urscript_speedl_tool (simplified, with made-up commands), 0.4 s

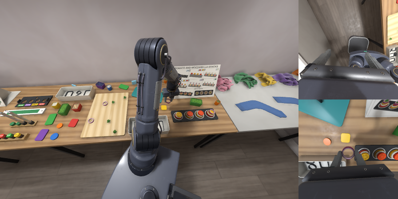R 150 619 476, -1 100 0, 99 1 15, 40. L -434 275 -207, 0 100 0, 34 0 94, 110. Base. Head -70 52. Camera 1523, 0 79 62, 100 0 0

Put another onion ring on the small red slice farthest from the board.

right: speedl(in_tool([-0.052, 0.230, 0.007, 0.01, 0.02, 0.03]), a=5)
right: rq_move(166)
left: speedl(in_tool([0.000, 0.000, 0.000, 0.00, 0.00, 0.00]), a=5)
left: rq_move(0)
set_base([0.000, 0.000, 0.000])
set_head([0.00, 0.00])
